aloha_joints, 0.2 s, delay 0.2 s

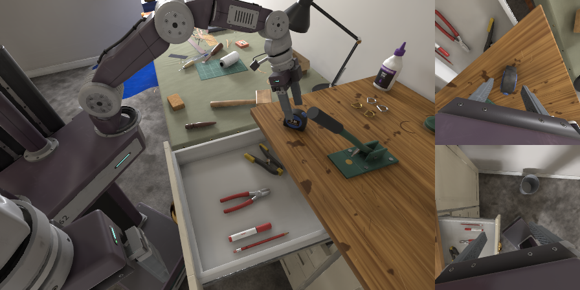R joints -5 29 58 0 93 34, 475 -146 371, -1 0 -100, -48 -88 0, 110. L joints 39 50 59 18 56 128, 540 492 214, 37 -2 -93, 8 100 1, 72. Torso joints 644. Camera 627 -108 680, -38 56 -73, 88 47 -9
[0.683, 0.876, 1.027, 0.314, 0.971, 2.234, 0.65, -0.095, 0.498, 1.020, 0.003, 1.626, 0.591, 1.00, 0.644]

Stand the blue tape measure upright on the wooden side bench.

[0.713, 0.644, 1.261, 0.328, 0.987, 2.202, 0.65, -0.096, 0.502, 1.015, 0.003, 1.628, 0.591, 1.00, 0.644]
